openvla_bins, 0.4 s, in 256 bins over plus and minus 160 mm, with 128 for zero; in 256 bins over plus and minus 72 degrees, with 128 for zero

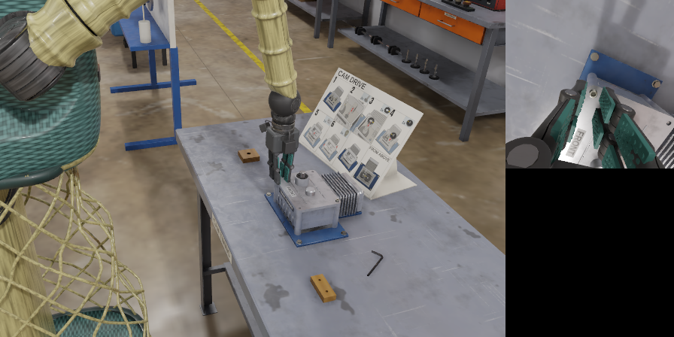R 79 16 1487, -3 86 52, 90 -20 38, 20. Base. Camera 1757, 3 -86 -52

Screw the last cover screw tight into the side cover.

133 125 133 130 63 88 44 128 128 128
